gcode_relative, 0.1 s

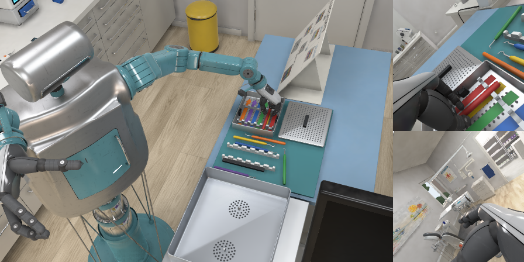R 510 -152 706, 83 55 -10, 54 -84 -11, 96, tips 15 -12 123, 21 106 124, 4 106 125. L 187 700 35, -7 -3 -100, -86 -50 7, 6, tips 15 -32 125, 15 -61 125, 6 -44 72. Base. Camera 947 -158 1233, -55 36 -75, 63 77 -9

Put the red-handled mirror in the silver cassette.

T2 G91 G1 X-0.2 Y0.8 Z-0.6 A0.5 B-0.7 C0.0 S5.9
